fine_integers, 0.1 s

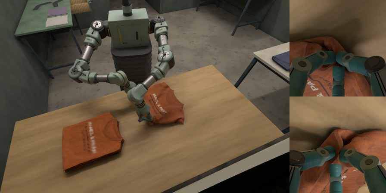R 401 8 59, -11 42 -90, -23 87 44, 4, tips 0 -12 145, 2 4 146, -13 3 143. L 624 67 58, 17 28 -94, 30 -93 -22, 3, tips 0 5 145, 6 -7 147, -12 -5 143. Base. Camera 1071 14 893, -61 5 -79, 11 99 -2
40112,764,5866,3844,-29801,-6849,384,0,-1204,14478,193,414,14613,-1274,328,14254,62399,6654,5843,-28384,-4095,-3128,250,0,541,14478,590,-686,14655,-1214,-545,14272,0,0,0

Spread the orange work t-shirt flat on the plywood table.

39323,3076,7814,3965,-29701,-7106,2594,0,1260,12848,-2927,-1704,11348,1490,-874,12126,61682,8995,7814,-28395,-4037,-2284,2860,0,-1945,12603,-2717,1602,11334,1432,831,12203,1,-8,2
